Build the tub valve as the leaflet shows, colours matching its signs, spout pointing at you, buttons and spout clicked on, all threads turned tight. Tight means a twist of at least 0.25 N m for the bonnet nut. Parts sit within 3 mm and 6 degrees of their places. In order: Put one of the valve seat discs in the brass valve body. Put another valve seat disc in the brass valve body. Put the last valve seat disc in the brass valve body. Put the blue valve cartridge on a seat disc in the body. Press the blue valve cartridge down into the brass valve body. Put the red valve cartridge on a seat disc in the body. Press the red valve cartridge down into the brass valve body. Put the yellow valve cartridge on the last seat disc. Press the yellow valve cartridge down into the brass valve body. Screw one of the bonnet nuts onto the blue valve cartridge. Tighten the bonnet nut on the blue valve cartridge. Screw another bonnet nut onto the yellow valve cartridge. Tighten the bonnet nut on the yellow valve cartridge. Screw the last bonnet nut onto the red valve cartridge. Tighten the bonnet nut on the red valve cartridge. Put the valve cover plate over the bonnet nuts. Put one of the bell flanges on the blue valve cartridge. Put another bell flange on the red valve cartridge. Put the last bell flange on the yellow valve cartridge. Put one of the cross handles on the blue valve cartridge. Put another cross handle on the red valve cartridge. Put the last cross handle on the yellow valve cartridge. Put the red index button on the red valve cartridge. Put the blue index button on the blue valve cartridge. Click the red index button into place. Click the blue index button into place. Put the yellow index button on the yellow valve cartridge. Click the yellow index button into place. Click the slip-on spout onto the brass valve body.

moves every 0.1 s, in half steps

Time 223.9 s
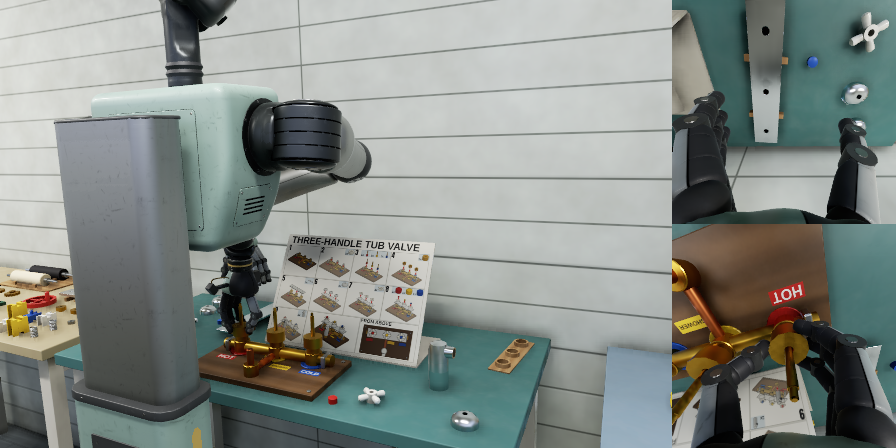C510 R438621576498600503424497565037t500477643i523519645m500532647r477519645e506521566 L427606644500600501415499553126t500576645i523427646m500426647r477425647e363508621

R504498502499510498500
hold
hold
Rt500526490i500491497m500475493r500487496 L510514494t500498500i500502500m500502500r500502500
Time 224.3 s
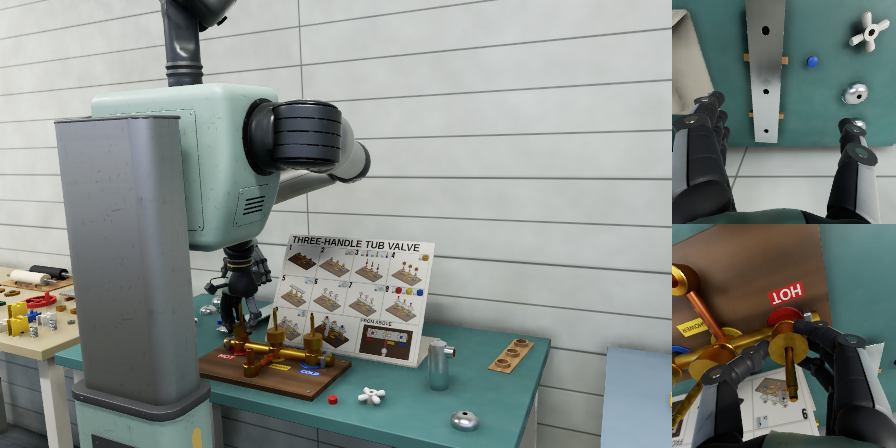C510 R438621576499600503425497566037t500477643i523519645m500532647r477519645e506521566 L427606644500600501415499553126t500576645i523427646m500426647r477425647e363508621

Rt500509498i500497499m500491499r500496499 L521534490499500498500t500494500i500506500m500505500r500506500
Rt500499500i500501500m500501500r500501500 L528548486t500491500i500509500m500508500r500509500
L532554485499500498500t500490500i500510500m500510500r500510500
Rt500500499 L528546486t500490500i500510500m500510500r500510500
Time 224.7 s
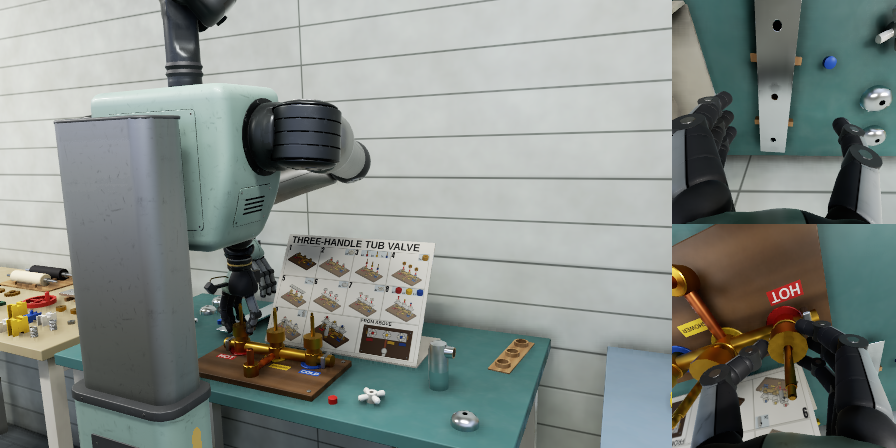C510 R438620576499600503426497567042t500474644i523522646m500534648r477521645e506521566 L433616642501600500415501553115t500567645i523436647m500435647r477435647e369514622

Ri500499499m500501500r500501500 L522536489500500497500t500492500i500510500m500511500r500510500
Rt500499499i500501499m500503500r500503500 L512518492t500494500i500511500m500511500r500510500
Rt500493500i500508500m500506499r500509501 L503504495t500494500i500511500m500511500r500511500
Rt500487501i500515500m500508499r500513501 L500498497t500494500i500511500m500511500r500511500
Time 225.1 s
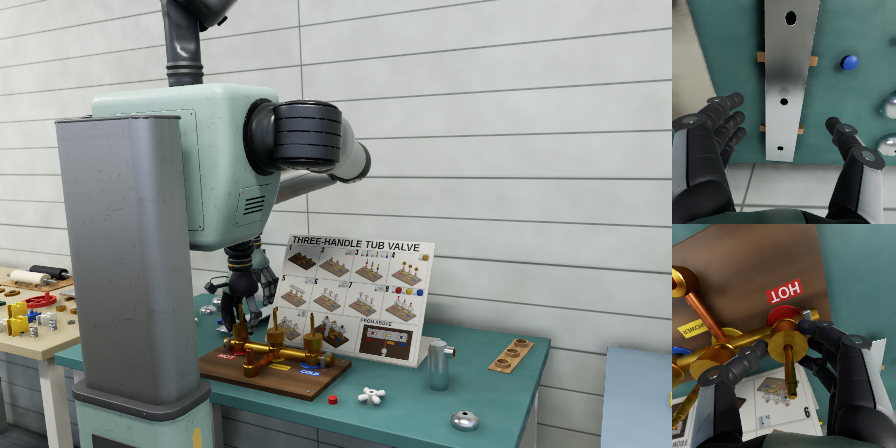C510 R438620577499600503427497568047t500472643i523525646m500536647r477524645e506521566 L436621641502600500415502553093t500559646i523449647m500448647r477448647e371517622

R503496497i500517500m500505499r500512501 Lt500493500i500505500m500504500r500504500
R502478496t500493501i500509501m500502500r500508501e501472504 Lt500492499i500504500m500504500r500504500
R499454496i500502501m500499500r500505501e499444508 Lt500491500m500503500r500504500
R499432496m500498500e501436507 Lt500501500m500501500r500501500
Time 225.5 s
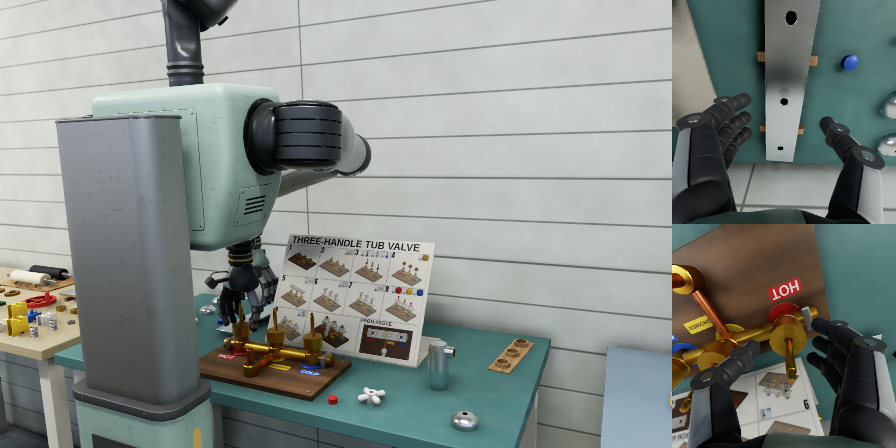C510 R439616577499600503427497568061t500462645i523539647m500541647r477536646e506515567 L436621641502600500415502553079t500551645i523455647m500454647r477454647e371517622

R502418496500496500500m500497500e505426503 Lt500496500i500505500m500505500r500504500e503498500
R515404493500484500500m500497500e519404497 Lt500499500i500501500m500502500r500501500
R534404487500472500500e532392485 Lt500495500
R561418479500466500500e557400471 Lt500495500i500501500m500502500r500502500
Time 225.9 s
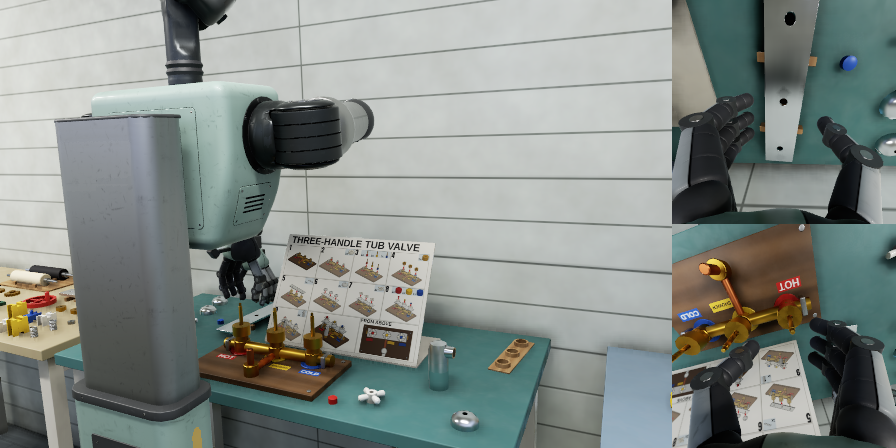C510 R442596576498600503420497560059t500462645i523537647m500538647r477537647e509495566 L436621641502600500415502553074t500549645i523457647m500457647r477456647e371516622

R584446472500464500500e577434460 Lt500490499i500504499m500505499r500505499
R599470470500464500500e591458453 Lt500498500i500499500m500499500r500500499
R606490466499466498500 Lr500498500
R606502466499466498500 Lt500502500
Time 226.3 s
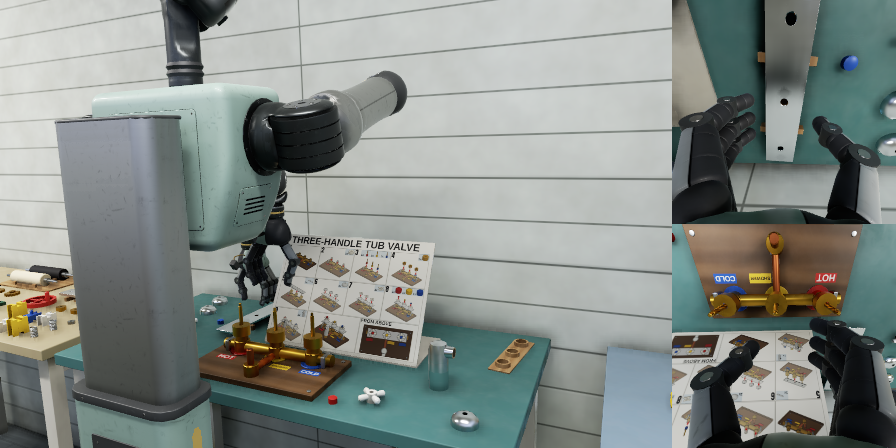C510 R462589570498600502407497536058t500462645i523537647m500538647r477537647e528484556 L436621641502600500415502553068t500544645i523458647m500458647r477458646e371516622

R603510466500466500500
R603514463500466500500e594516429
R605518459500466500500
R601518452500466497500
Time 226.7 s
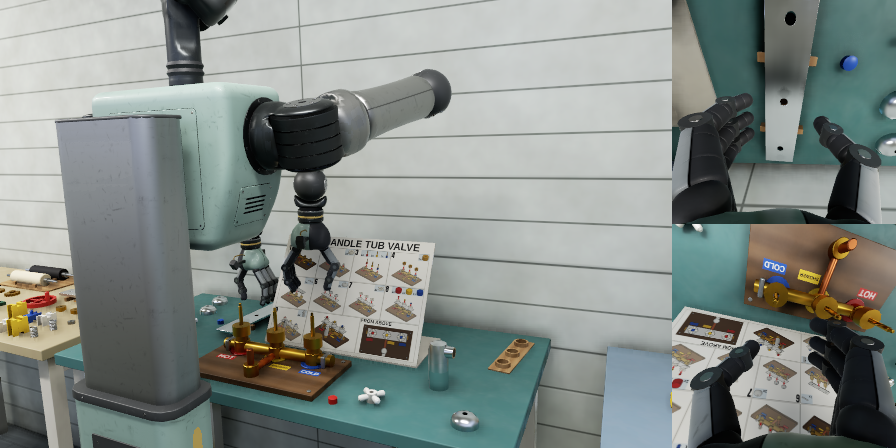C510 R485592562497600501401497512058t500462645i523537647m500538647r477537647e549487540 L436621641502600500415502553071t500545645i523457647m500457647r477456647e371516622

R596518449500466497500
R593518443499466498500
R590518435500466500500e559510394
R586516431502466499500
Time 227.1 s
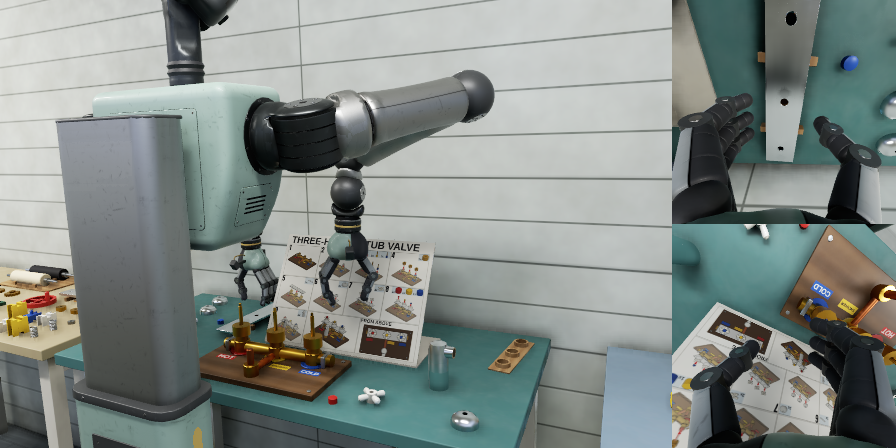C510 R505596550497600500401497486058t500462645i523537647m500538647r477537647e564489519 L436621641502600500415502553071t500545645i523457647m500457647r477456647e371516622

R582516426500464497500
R576516423499466498500e539542371
R574518417499466498500
R570516413499466498500
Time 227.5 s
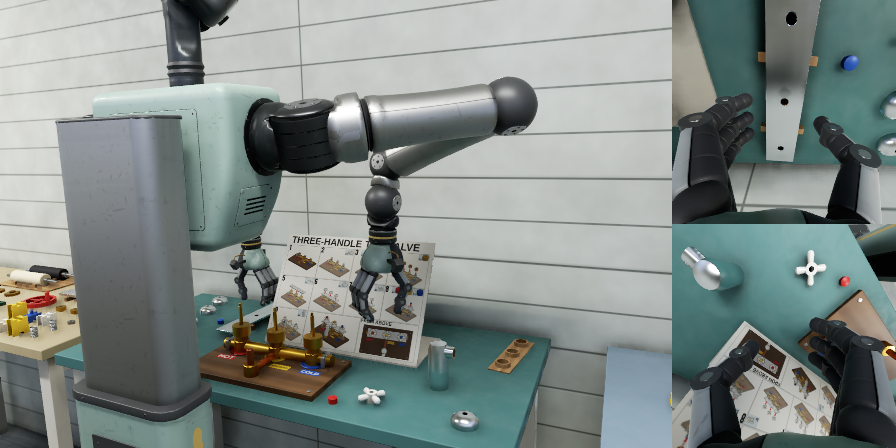C510 R522600534497600499408497462058t500462645i523537647m500538647r477537647e573497490 L436621641502600500415502553071t500545645i523457647m500457647r477456647e371516622

R564516412500464497500
R562516409500464497500
R558518408499466498500
R556520409499466498500
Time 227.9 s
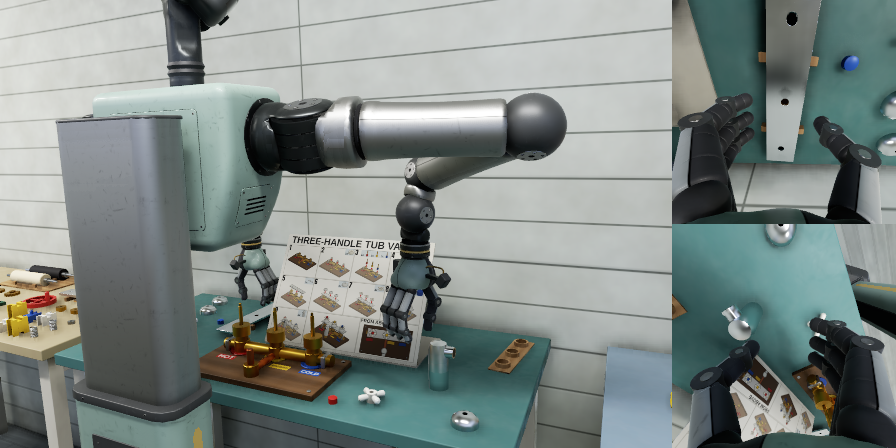C510 R536604515498600499421498439058t500462645i523537647m500538647r477537647e569506456 L436621641502600500415502553071t500545645i523457647m500457647r477456647e371516622

R556524409499466498500e444530374
R555532410499466498500e445504397
R554538413499466498500e449486420
R548544427499468498500
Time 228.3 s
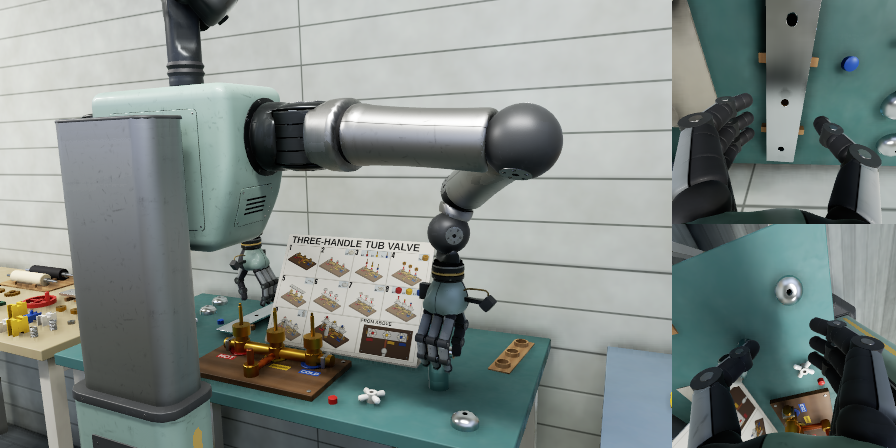C510 R549611495498600497439497421058t500462645i523537647m500538647r477537647e557509431 L436621641502600500415501553071t500545645i523457647m500457647r477456647e371517622

R537548444500472497500
R520548465500476497500
R508540482499484498500
R502522493500492500500
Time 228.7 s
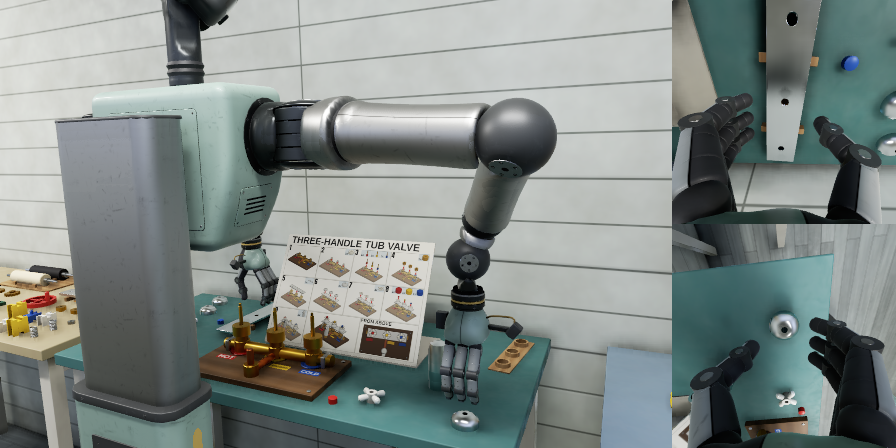C510 R554621487499600497453497412058t500462645i523537647m500538647r477537647e554508428 L436621641502600500415501553071t500545645i523457647m500457647r477456647e371516622

R499506498
hold
hold
hold
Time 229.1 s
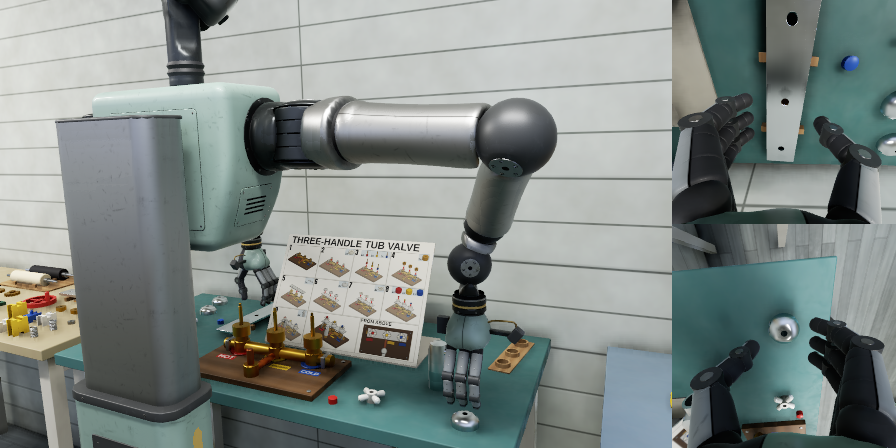C510 R555622487499600497454497411058t500462645i523537647m500538647r477537647e554508428 L436621641502600500415501553071t500545645i523457647m500457647r477456647e371516622

hold
R494498502
L496498501
R496498501
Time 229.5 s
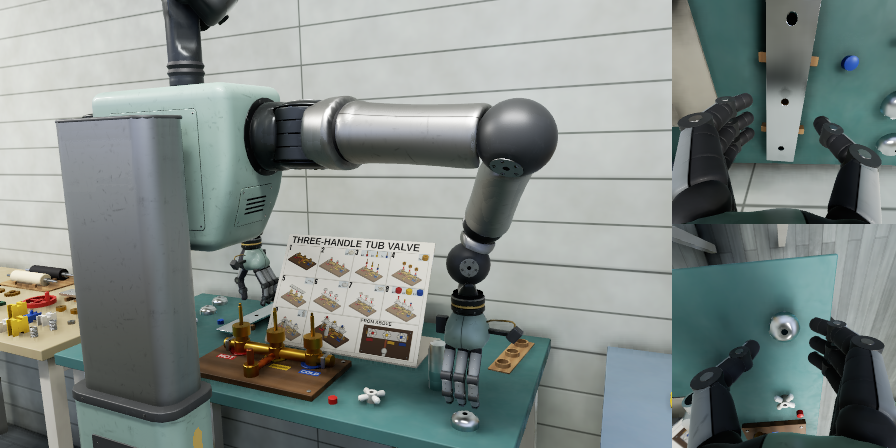C510 R554622487499600497454497411058t500462645i523537647m500538647r477537647e555508428 L436621641502600500415501553071t500545645i523457647m500457647r477456647e371516622

hold
hold
L499500498
Rt500496501i500507501m500503501r500507501
Rt500485504i500526501m500514503r500526501
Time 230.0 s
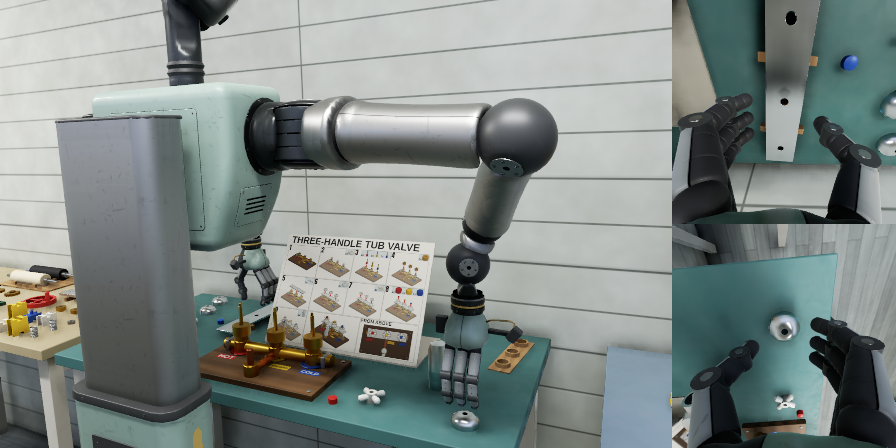C510 R554622487499600497454497411062t500460645i523541648m500539647r477541648e555508428 L436621641502600500415501553071t500545645i523457647m500457647r477456647e371516622

Rt500473503i500542496m500527502r500542497
Rt500469500i500555482m500531499r500555482
Rt500478498m500523497r500541482
Rt500485496i500522487r500519489
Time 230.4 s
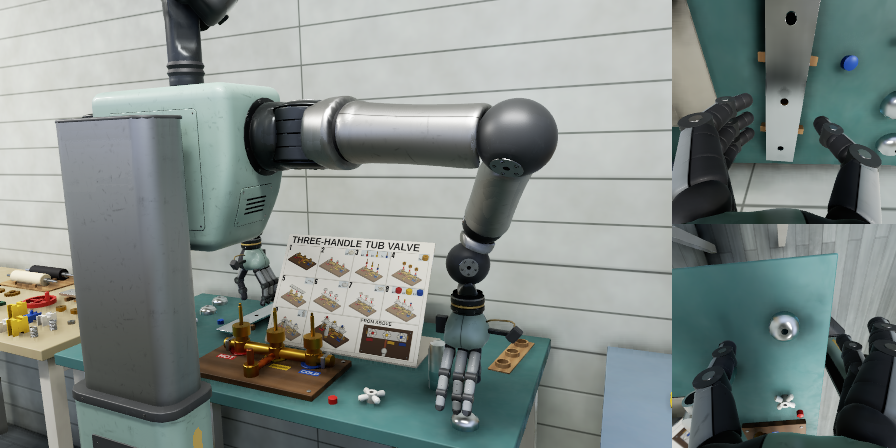C510 R554622487499600497454497411124t500430647i523596634m500572648r477597634e555508428 L436621641502600500415501553071t500545645i523457647m500457647r477456647e371516622

Ri500509493r500509493
Rr500505496
Ri500503498
L496514498
